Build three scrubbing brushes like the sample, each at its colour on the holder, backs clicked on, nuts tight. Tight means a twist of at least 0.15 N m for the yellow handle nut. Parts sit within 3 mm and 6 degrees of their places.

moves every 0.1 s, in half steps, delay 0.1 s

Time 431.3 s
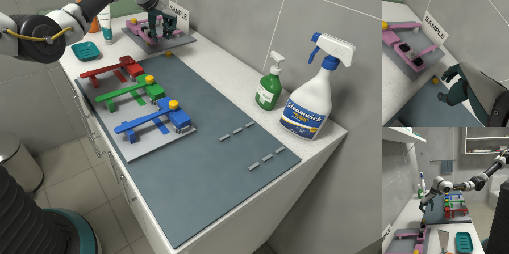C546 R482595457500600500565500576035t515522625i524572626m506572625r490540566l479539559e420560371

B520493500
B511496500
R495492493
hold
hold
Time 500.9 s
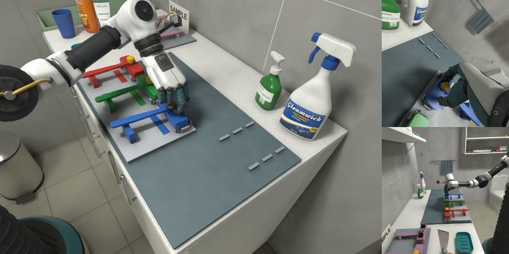C546 R495602371500600500568500426038t512517624i523570625m506570625r490541566l478539560e420567335

R496486498500488500500t501502500m500501501
R496480498501472498500t501501500
R499482497501446498500
R499488497500426500500
R497492496500416500500
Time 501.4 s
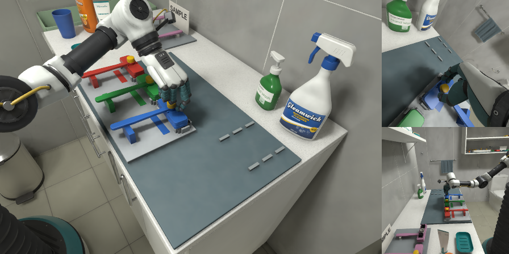C546 R495599371500600500581499442033t515523624i523570626m506571626r490541566l478539560e420570329

R496494498500416500500
R496494498500434500500
R497496501502456501500
R497496501502478501500
hold
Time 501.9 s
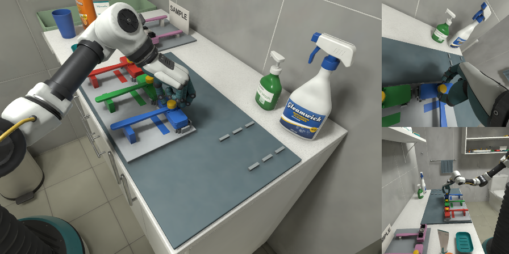C546 R495599371500600499600500500033t515523624i523570626m506571626r490541566l478539560e424574309

hold
hold
hold
R498492499t500499500i500502500m500501500
R498484499
